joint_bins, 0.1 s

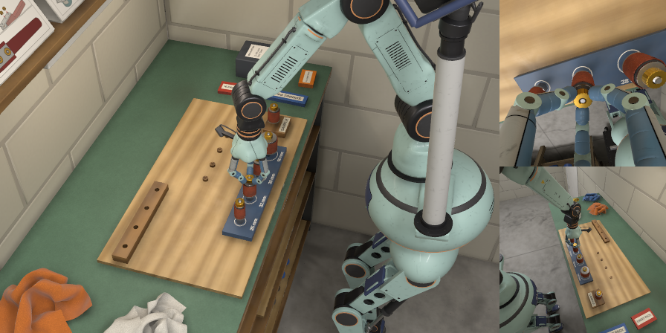R joints -23 19 117 -5 38 165, 377 166 112, 0 -1 -100, -74 -67 1, 18, tips 0 -17 146, 15 8 146, -15 8 146. Torso joints 287. Base. Camera 49 1290 1268, 20 -69 -69, -96 -28 0

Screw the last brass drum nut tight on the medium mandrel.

128 128 128 128 128 129 7 128 128 128 128 128 128 128 128 128 128 128 128 128
